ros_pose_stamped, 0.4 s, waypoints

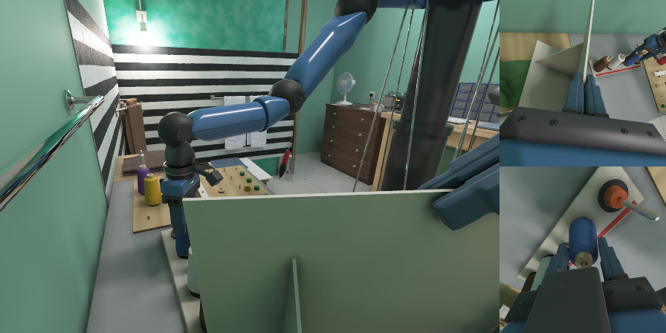R 654 -324 103, 0 -1 -100, -87 -50 1, 48. L 711 133 353, 41 -60 -69, -70 -69 18, 7. Base. Camera 937 132 443, -70 -62 -36, -67 74 2
right_pose: {position: {x: 0.6540, y: -0.3239, z: 0.1027}, orientation: {x: 0.866, y: -0.500, z: 0.001, w: 0.004}}
right_gripper: {position: 0.0476}
left_pose: {position: {x: 0.7106, y: 0.1329, z: 0.3531}, orientation: {x: 0.860, y: -0.322, z: 0.324, w: 0.228}}
left_gripper: {position: 0.0070}
base: {forward: 0.0000, left: 0.0000, turn_left: 0.000}

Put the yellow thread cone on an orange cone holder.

right_pose: {position: {x: 0.6533, y: -0.3238, z: 0.1115}, orientation: {x: 0.866, y: -0.500, z: 0.001, w: 0.003}}
right_gripper: {position: 0.0577}
left_pose: {position: {x: 0.7097, y: 0.1327, z: 0.3542}, orientation: {x: 0.860, y: -0.322, z: 0.324, w: 0.228}}
left_gripper: {position: 0.0000}
base: {forward: 0.0000, left: -0.0002, turn_left: 0.001}
